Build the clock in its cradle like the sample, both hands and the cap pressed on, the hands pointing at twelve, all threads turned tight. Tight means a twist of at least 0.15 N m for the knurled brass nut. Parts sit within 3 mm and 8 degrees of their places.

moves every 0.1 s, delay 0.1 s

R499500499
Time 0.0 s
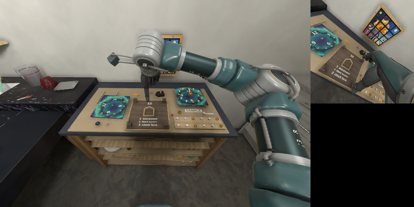C543 R489570349500600500499500600096t515488623i521606624m504606625r487607622l472604602e570541311 E500543

R499497499
R499491499e500492500
R499483499e500484500
R498476498e500478500
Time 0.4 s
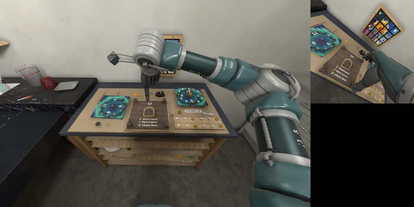C543 R489570349500600500499500600096t515488623i521606624m504606625r487607622l472604602e570542311 E500543

R498473498e500476500
R499473499e500476500
R499475499e500477500
R499478499e501479500
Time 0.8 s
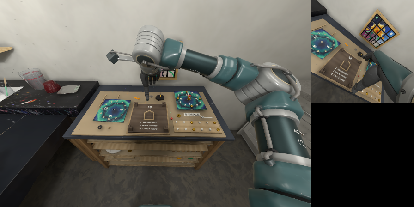C543 R489569349500600500499500600096t515488623i521606624m504606625r487607622l472604602e570541311 E500543

R499478499e500479500
R499479499e501480500
R499480499e501480500
R499485499e501483500
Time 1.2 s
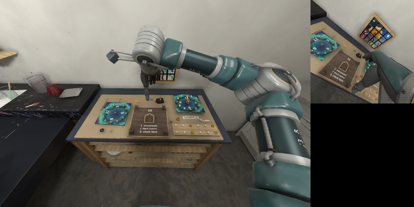C543 R489569349500600500499500600096t515488623i521606624m504606625r487607622l472604602e570541311 E500543

hold
hold
hold
hold
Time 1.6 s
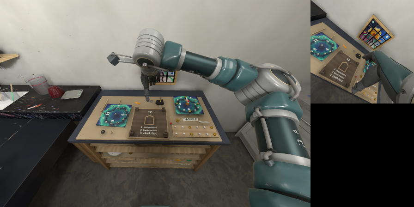C543 R489570349500600500499500600096t515488623i521606624m504606625r487607622l472604602e570541311 E500543

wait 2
B503504500
B509511500
B516520499
B523528499
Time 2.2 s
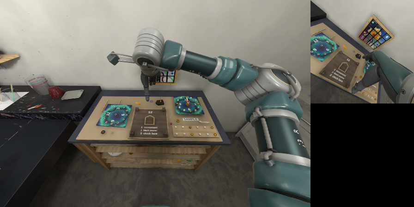C542 R488569349499600500499500600096t515488623i521606624m504606625r487607622l472604602e567541313 E500543

B529536499
B534542500
R499499498 B538547499
B541551499
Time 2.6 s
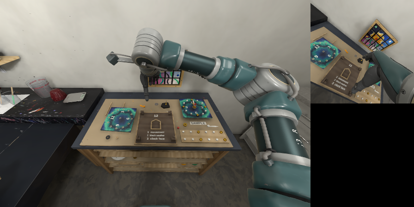C542 R488570349500600500499500600096t515488623i521606624m504606625r487607622l472604602e569541312 E500543

B544554498
B545556499
B545556499
B544555499
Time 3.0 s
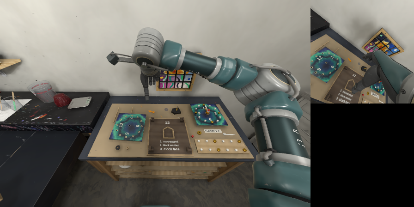C543 R488570349500600500499500600096t515488623i521606624m504606625r487607622l472604602e567541313 E500543

B543553498
B540550498
B537545499
B532539499
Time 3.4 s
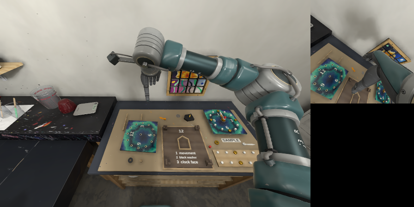C543 R489570349500600500499500600096t515488623i521606624m504606625r487607622l472604602e570541311 E500543

B526532499
B520525499
B514517500
B507509500
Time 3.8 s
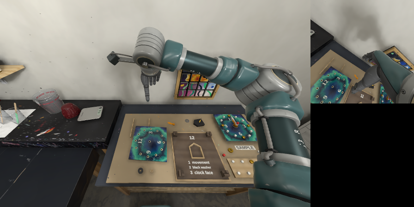C543 R489570348500600500499500600096t515488623i521606624m504606625r487607622l472604602e571541310 E500543

hold
hold
hold
hold
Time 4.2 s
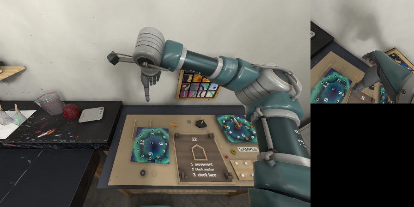C543 R489569348500600500499500600096t515488623i521606624m504606625r487607622l472604602e570541311 E500543

hold
hold
hold
hold
